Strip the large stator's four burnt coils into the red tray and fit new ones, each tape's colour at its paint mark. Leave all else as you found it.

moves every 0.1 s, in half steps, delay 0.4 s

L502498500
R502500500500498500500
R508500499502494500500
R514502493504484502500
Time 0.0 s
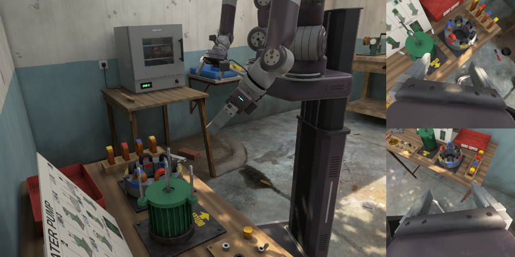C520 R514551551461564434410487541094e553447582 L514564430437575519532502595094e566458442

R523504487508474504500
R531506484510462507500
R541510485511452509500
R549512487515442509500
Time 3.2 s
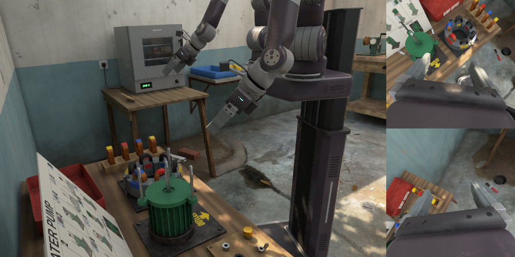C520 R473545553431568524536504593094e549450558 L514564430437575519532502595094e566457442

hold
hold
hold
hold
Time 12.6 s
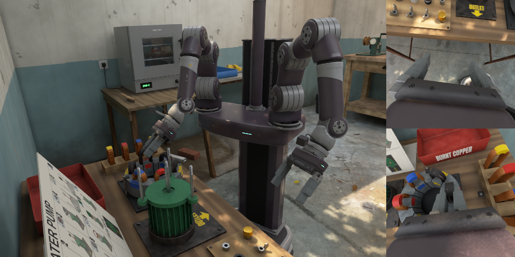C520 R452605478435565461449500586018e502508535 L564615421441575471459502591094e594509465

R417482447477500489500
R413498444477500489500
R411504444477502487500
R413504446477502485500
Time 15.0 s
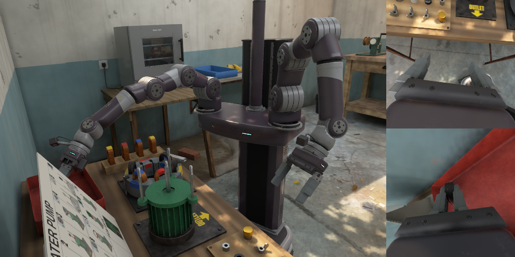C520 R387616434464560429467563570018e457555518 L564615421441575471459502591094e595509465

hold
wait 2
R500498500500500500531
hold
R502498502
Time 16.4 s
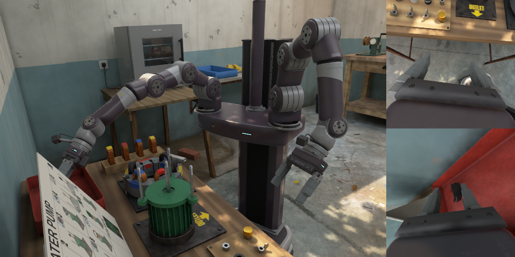C520 R388614436464560429467563570050e458552519 L564615421441575471459502591094e595509465

R595486524511470519500
R597496524511468519500
R595498524511468519500
R595498524509468519500
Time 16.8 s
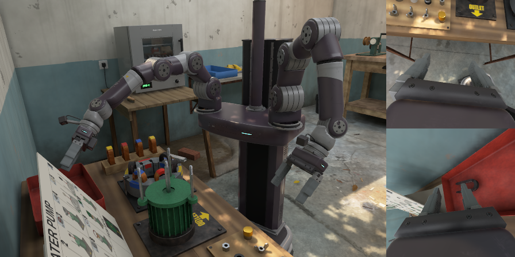C520 R399599441467560427456558568049e464537524 L564615421441575471459502591094e595509465

R595500526509468519500
R597500526509466519500e552492535 Le500500498
R597498524509466519500e548486535
R595498524507468518500e546478529
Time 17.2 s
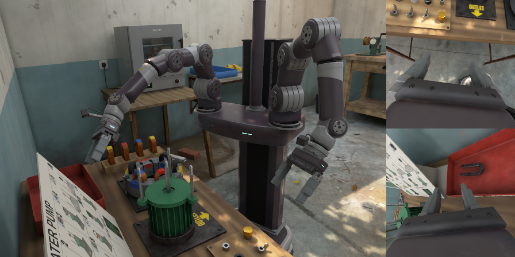C520 R419597446474561425434545560049e476530531 L564615421441575472459502591094e595509465

R595498524507468518500e540468527 Le500498500
R595500526507466518500e537464524 Le500500504
R595498526507466518500
R595498526505468518500
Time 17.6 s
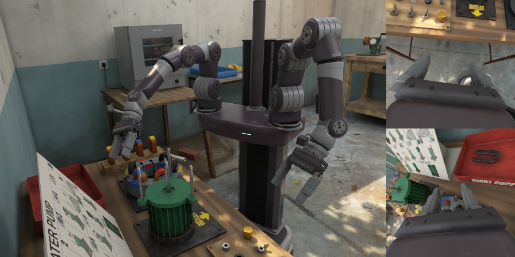C520 R439597452483562424416531544049e488527539 L564615421441575471459502591094e595509465

R595498524505466520500
R591508524503468520500
R585522523503470518500
R565540518503476512500e501494484 Le500500502
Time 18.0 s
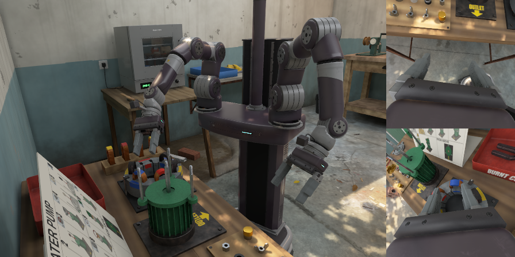C520 R459597457492564423404516524049e497520545 L564615421441575471459502591094e594509465

R534558508e486518469
R510560505500496500500e478526465
R502546502e480520471
R500526502e487510479
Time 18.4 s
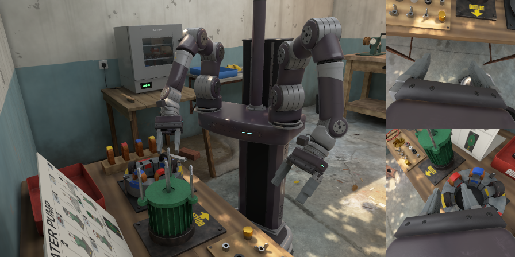C520 R477600462499565424400501502049e501511546 L564615421441575471459502591094e594509465

Re495504490 Le500500500
hold
hold
hold
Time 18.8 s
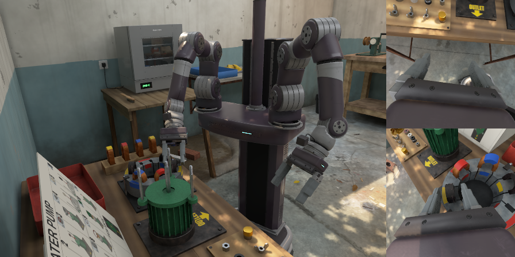C520 R480611462501565424400500499049e498515540 L564615421441575471459502591094e594509465

hold
R502502502500500500460
R504504502500500500460
R504502502500500500460
R502500502500500500482
hold
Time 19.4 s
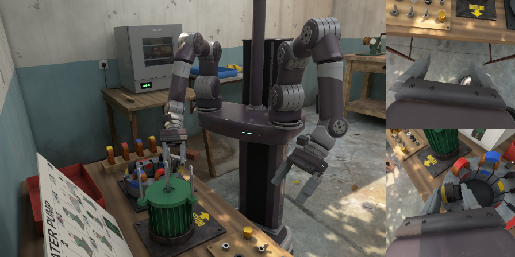C520 R480612462501565424400500499049e497516539 L564615421441575471459502591094e594509465

R502496502
R502482502
R502460502
R500430502
R500408502
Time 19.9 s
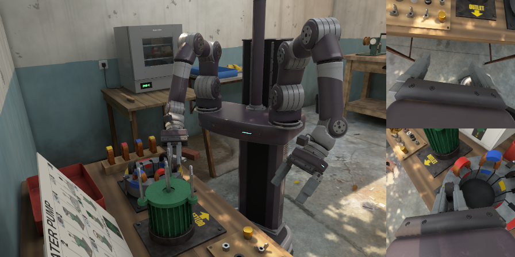C520 R480612462501565424400500499018e498516538 L564615421441575471459502591094e594509465

R492396501498502500500
R480402499498506496500
R446424497499514490500
R414448497497524484500
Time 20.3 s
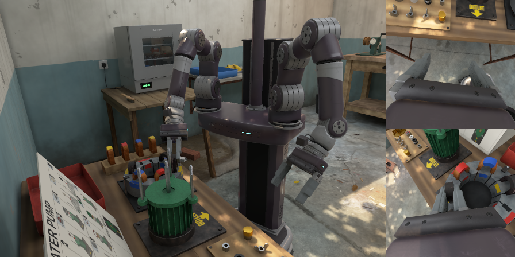C520 R480605463501565424400500499019e499511542 L564615421441575471459502591094e594509465

R392474495495530482500
R384494495495532482500
R384502497495532482500
R384502497493534482500
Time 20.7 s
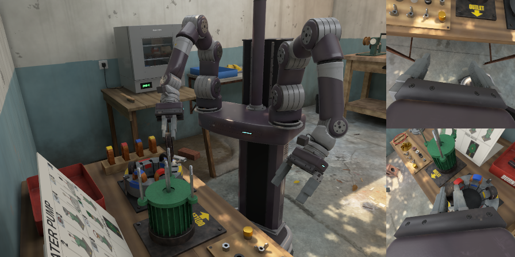C520 R475586462499565424400504504018e501499547 L564615421440575471459502591094e594509465

R384502497493534480500
R384502497493534480500
R382502499493534482500
R384500499491534481500
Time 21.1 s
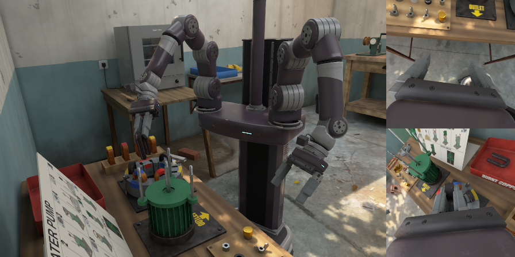C520 R451584461492564424405519526018e491500542 L564615421441575471459502591094e594509465

R384500497491534481500
R384500497491534481500
R384502497489534481500
R384500497489534481500
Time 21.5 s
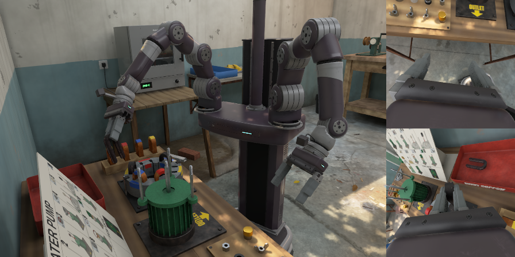C520 R426585459484563424418534547018e478505538 L564615421441575471459502591094e594509465

R384500497489534483500
R388506497489532483500
R402526498489528485500
R422548499491522489500
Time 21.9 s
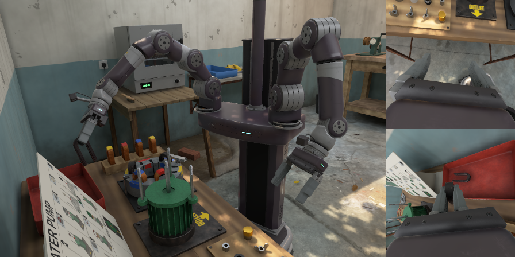C520 R405586458476562426435547560018e465514534 L564615421441575471459502591094e595509465

R454568499492514496500
R482578499
R498578500498502500500
R502570502
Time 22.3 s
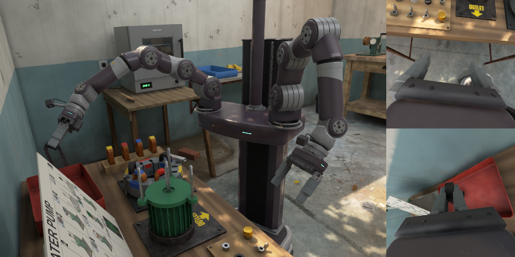C520 R380589457468562428458559569018e453528531 L564615421441575471459502591094e595509465

R502550500
R502532500
R502514502
hold
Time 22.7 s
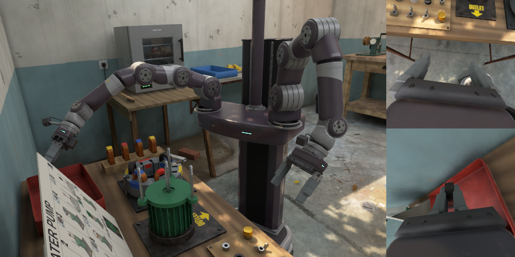C520 R371605457464560429466563570018e447543529 L564615421441575471459502591094e595509465

hold
hold
R502498500500500500531
hold
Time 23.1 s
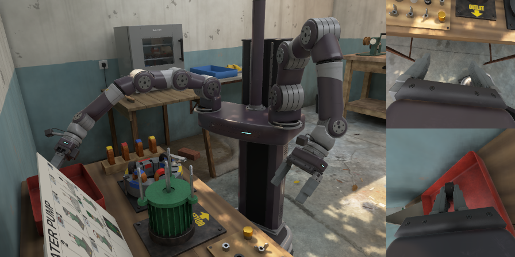C520 R371616457464560429467563570018e446548528 L564615421441575471459502591094e595509465

hold
hold
R505490508
R513478523
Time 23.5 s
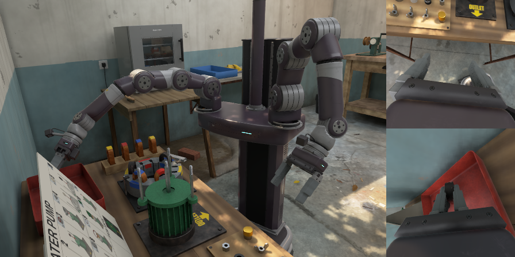C520 R371616457464560429467563570018e446549528 L564615421441575471459502591094e595509465

R518454527
R519426523500498502500
R531422514504490506500
R554442505507480512500
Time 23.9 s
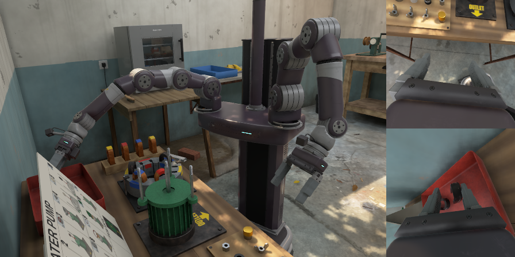C520 R372615457464560429467563570050e446548529 L564615421441575471459502591094e595509465

R568466500509472517500
R572484501511468519500
R572494501511468519500
R574498501509468519500
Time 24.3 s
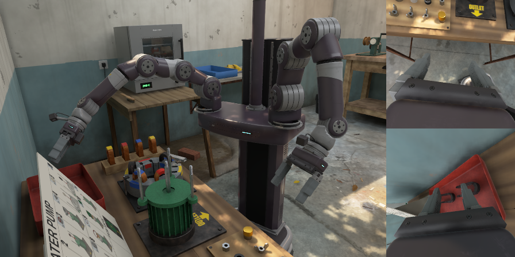C520 R378601462465560428461561569049e450534532 L564615421441575471459502591094e595509465

R574498501507468518500
R574498501507470518500
R574498501507468518500
R574498501507468518500
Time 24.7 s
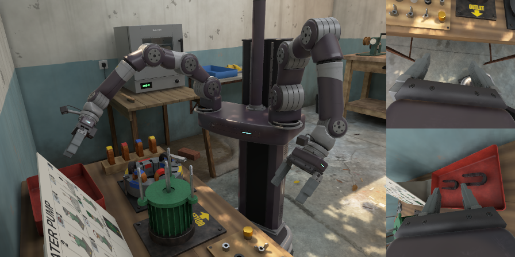C520 R391598462472561426441550563049e457524534 L564615421441575471459502591094e594509465

R572498501507468520500
R572496501507468520500
R574498501505468520500
R574498501505468518500
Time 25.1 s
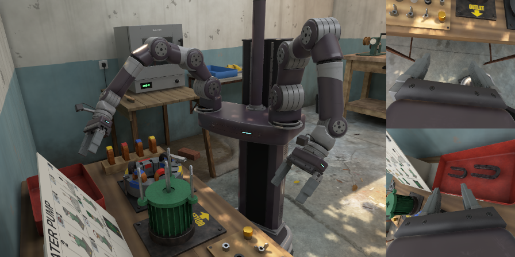C520 R408598462481561423420535548049e463518535 L564615421441575471459502591094e594509465

R574498501505468518500
R574498503503468520500
R570506502503468520500
R568522500503470518500
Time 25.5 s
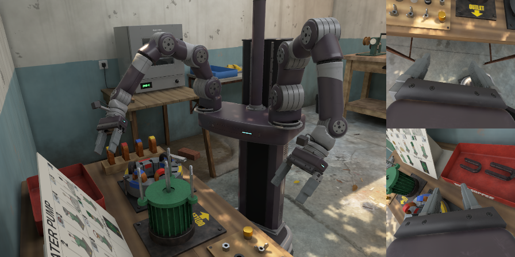C520 R424597462489562422406520529049e470514536 L564615421441575471459502591094e594509465

R552540501501478514500
R526558502500488506500
R508558502
R500542502
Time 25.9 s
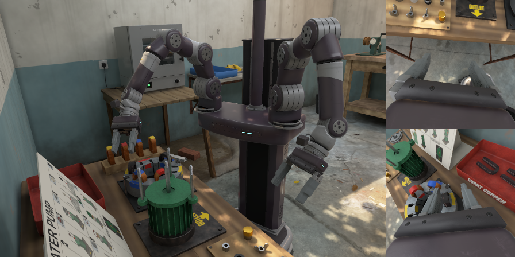C520 R439598462498563422400505507049e476511537 L564615421441575471459502591094e594509465

R500524502
hold
hold
hold
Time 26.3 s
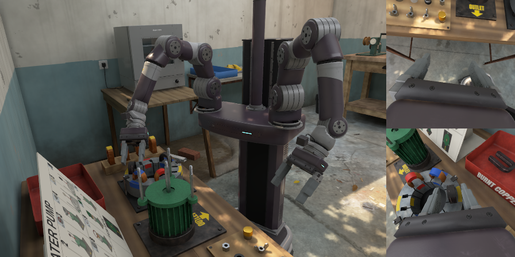C520 R444609462501563422400500499049e475517534 L564615421441575471459502591094e594509465

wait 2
R502500502500500500460
R502502500500500500460
R500500500500500500460
R500500502500500500480
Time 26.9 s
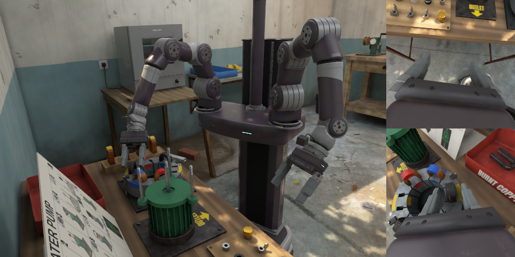C520 R444612462501563422400500499049e474520534 L564615421441575471459502591094e594509465

hold
R502496502
R502484502
R502464502
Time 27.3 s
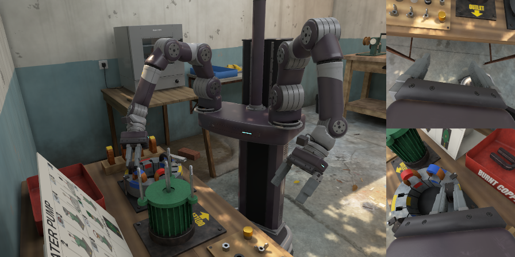C520 R444612462501563422400500499018e474520533 L564615421441575471459502591094e594509465

R502436502
R500416502
R494408498498502498500
R482416493499508492500
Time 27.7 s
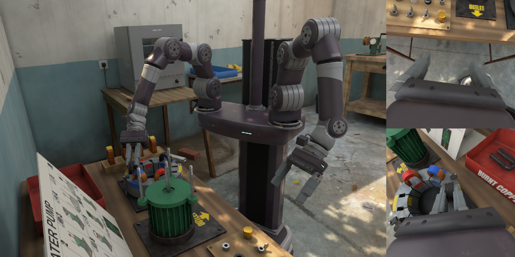C520 R444611462501563423400501499018e475519534 L564616421441575471459502591094e594509465

R463446484499516484500
R449476477497522480500
R443496474495526478500
R443502476495528478500
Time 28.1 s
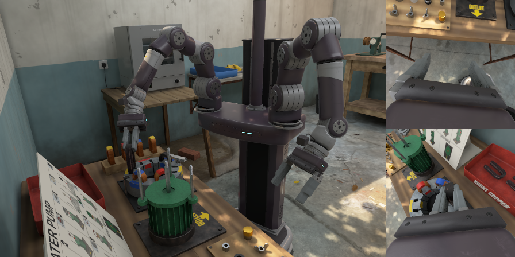C520 R444596462501563422400501500018e480509538 L564615421441575471459502591094e594509465

R443502476498528476500
R443502476498528476500
R443504476495528478500
R443504476493528478500
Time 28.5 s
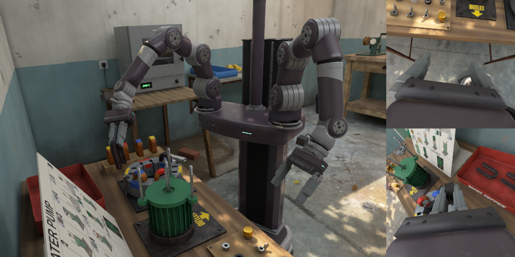C520 R434589457498563422402516514018e476509536 L564615421441575471459502591094e594509465

R443504476494526476500
R443504476496526476500
R443504476495528478500
R443506476493528478500
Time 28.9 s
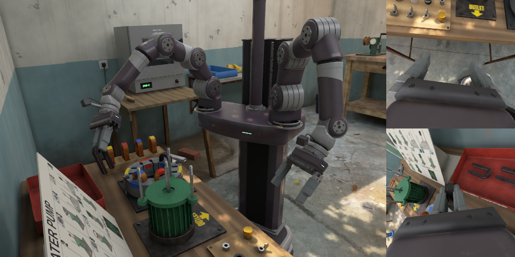C520 R420591450493562422413535535018e469514531 L564615421441575471459502591094e594509465

R443514476493528478500
R445528477493526478500
R459552481493520484500
R473570490495512490500
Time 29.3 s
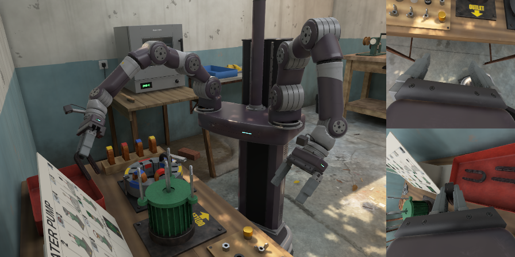C520 R409592445490562422427549548018e462522527 L564615421441575471459502591094e594509465

R486570497498506496500
R496560502
R502546502498502500500
R504530502
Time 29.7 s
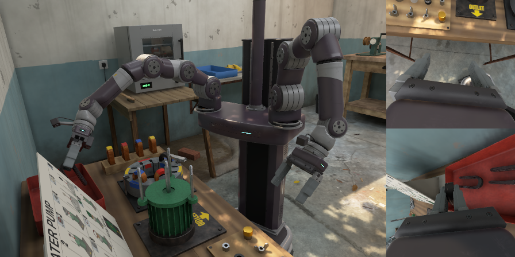C520 R398602439485561422447562558018e456533523 L564615421441575471459502591094e595509465

R504514502
hold
hold
R502498502500500500531
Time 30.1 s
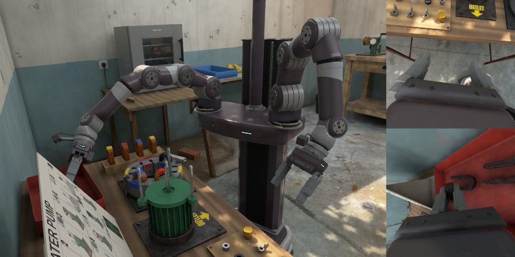C520 R396614439484560422449563559018e453544521 L564615421441575471459502591094e595509465

hold
hold
hold
R502496504
R503484518
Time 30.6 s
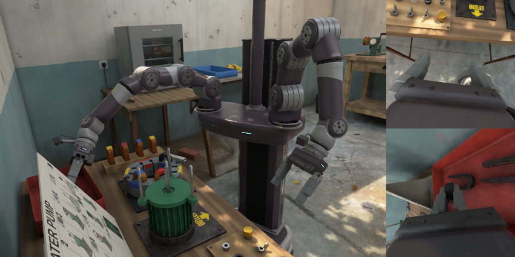C520 R397615439484560422449563559029e453545521 L564615421441575471459502591094e595509465

R508466531
R514438531500494502500
R520418525502488504500
R533432522503478508500
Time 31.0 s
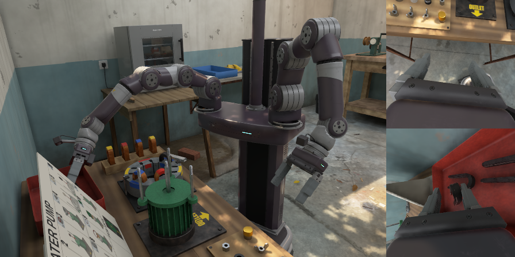C520 R397615439484560422449563559050e453545521 L564615421441575471459502591094e595509465

R547460521503470512500
R553482521503464512500
R555492521503462512500
R555498523503462514500
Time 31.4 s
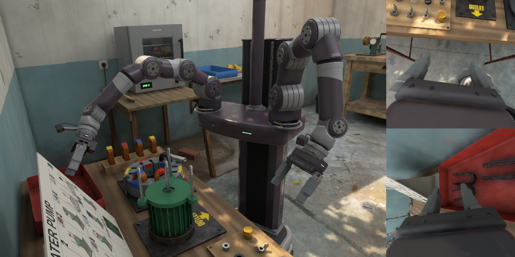C520 R399604445486560421446562557049e455533525 L564615421441575471459502591094e595509465

R555500523501462514500
R555498523501462514500
R553498523499462514500
R555500525499462514500
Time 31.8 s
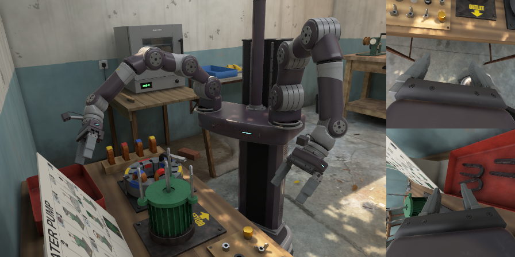C520 R409598449500561421428555542049e458526529 L564615421441575471459502591094e594509465

R555500525499464512500
R555498523499462512500
R553498523497462514500
R553498523497462514500
